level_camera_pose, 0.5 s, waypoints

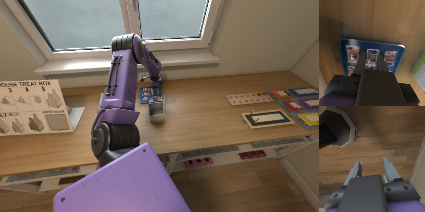R 440 405 -138, 0 100 -1, 98 0 22, 60. L -31 594 657, 0 100 0, 7 0 -100, 31. Base. Head 58 49. Camera 622, 0 75 66, 100 0 0
R610601215500600499598500522060 L492648414500600500507500400031 B500500500 E500500

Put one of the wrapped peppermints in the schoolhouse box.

L492628382500600500513500401000
